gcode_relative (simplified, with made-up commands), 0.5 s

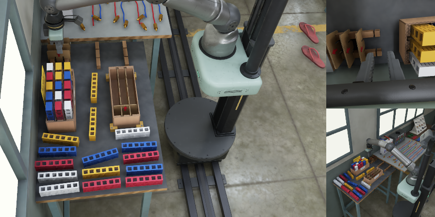R 701 36 961, 0 0 -100, 0 100 0, 23. Base. Camera 560 1130 2093, -16 -56 -81, -98 15 9

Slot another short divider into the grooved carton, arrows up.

G91 G1 X13.2 Y-13.3 Z-6.5
